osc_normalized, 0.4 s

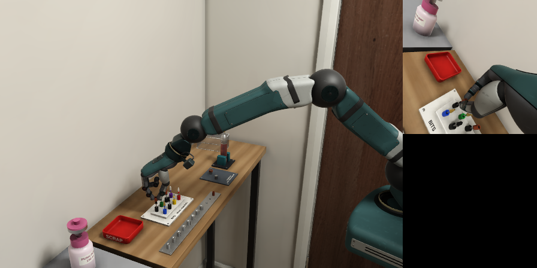R 600 445 64, 0 0 -100, 78 62 0, 0, tips 15 37 124, 16 57 125, 6 44 66. Camera -141 1071 661, 62 -69 -39, -74 -67 0

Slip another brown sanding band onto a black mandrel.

[-0.007, 0.004, -0.030, 0.000, 0.000, 0.000, 0.98, -0.004, -0.028, 0.007, 0.000, 0.030, 0.007, 0.000, 0.000, 0.000]
